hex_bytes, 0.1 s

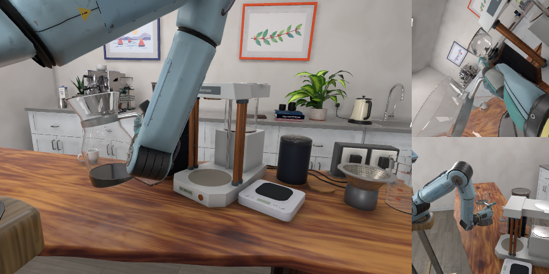R -224 104 635, -84 -13 52, 53 -7 84, 0, tips 55 100 78, 23 46 55, 5 44 53, -13 43 50, -29 46 66. Camera 345, 1 22 97, 100 -3 0

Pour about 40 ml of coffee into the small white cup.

7FB7EF9067C27907A6FFF800800800800800800800800800800800800800800800
